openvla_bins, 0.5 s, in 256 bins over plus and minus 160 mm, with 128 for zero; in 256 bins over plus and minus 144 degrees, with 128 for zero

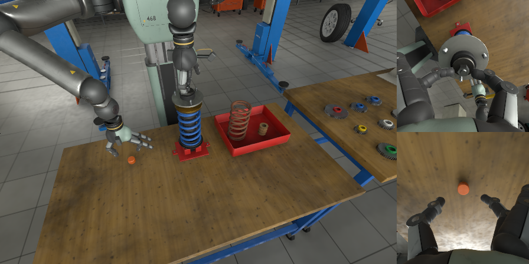R -306 82 781, 1 70 72, 95 -23 21, 71, tips 0 -46 145, 23 103 129, 0 43 147, -23 102 129. L -40 -153 641, 2 70 72, -16 71 -68, 29, tips 0 24 129, 23 -102 130, 0 -23 130, -23 -100 131. Base. Camera 686, -2 -70 -72

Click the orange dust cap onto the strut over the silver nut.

128 128 128 128 128 128 144 128 128 128 128 128 128 128 128 128 128 128 128 127 129 128 127 89 88 59 128 128 128 128 128 128 128 128 128 128 128 128 128 128 128
